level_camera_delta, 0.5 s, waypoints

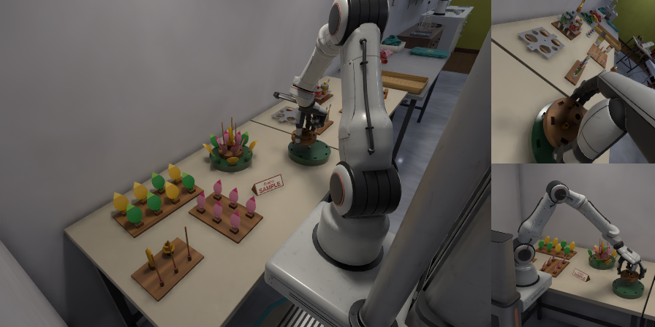R 261 599 1088, 0 100 1, 56 0 83, 105, tips 21 4 177, 34 130 178, 9 130 178, -14 61 80, -31 60 72. Base. Camera 698, 0 57 82, 100 1 0

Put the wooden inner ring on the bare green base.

R527514483499506499485t500513500i499492500m500494499r500500500l501500500
